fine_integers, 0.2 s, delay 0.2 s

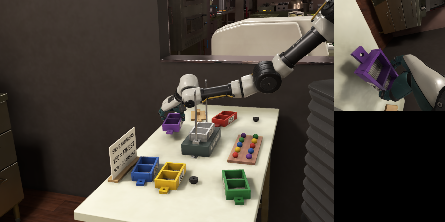R 525 -584 825, -27 -46 -85, 92 -39 -7, 67, tips 15 6 125, 24 88 125, 6 88 125, -9 40 60, -21 40 54. Base. Camera 764 993 1375, -12 -94 -31, -99 15 -5
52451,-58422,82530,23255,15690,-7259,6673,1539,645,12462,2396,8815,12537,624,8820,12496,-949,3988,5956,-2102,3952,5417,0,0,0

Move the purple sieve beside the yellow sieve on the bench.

55366,-56918,91450,20623,18302,-6638,5183,1729,4098,11915,2285,6949,12403,562,7154,12209,-1041,4156,5597,-2110,4056,5201,3,13,-1
